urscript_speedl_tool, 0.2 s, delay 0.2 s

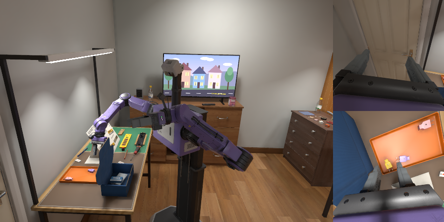R -462 751 1245, -6 95 -29, -98 0 19, 42. L -128 302 734, -93 7 -37, -34 30 89, 94. Base. Camera 1687, 1 32 95, 100 -2 0

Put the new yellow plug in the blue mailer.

speedl(in_tool([-0.033, -0.009, 0.077, 0.07, -0.02, -0.21]), a=5) # right
rq_move(141) # right
speedl(in_tool([0.000, 0.000, 0.000, 0.00, 0.00, 0.00]), a=5) # left
rq_move(0) # left
set_base([0.000, 0.000, 0.00])
